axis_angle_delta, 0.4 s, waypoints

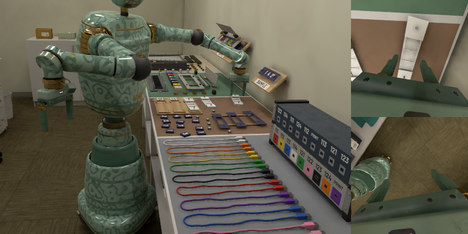R 160 -580 159, 0 0 -100, 0 -100 0, 110. L 559 459 48, 0 0 -100, 94 34 0, 59. Base. Camera 899 -1367 557, -35 87 -34, 92 38 3

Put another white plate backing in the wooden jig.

right position: 0.0 0.0 0.0
left position: -0.1 -0.1 -3.4; rotation: 0.74 -0.65 0.19 0.2
base: 0.0 0.0 0.0
